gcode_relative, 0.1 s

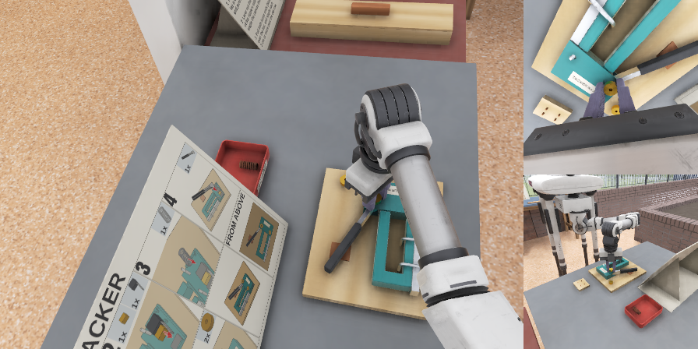R 667 -18 53, 1 0 -100, 49 87 0, 20. Base. Camera 639 393 741, 28 -49 -83, -94 -33 -13

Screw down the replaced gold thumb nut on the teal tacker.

G91 G1 X0.0 Y0.0 Z0.0 A-0.1 B0.2 C-0.2 S35.3
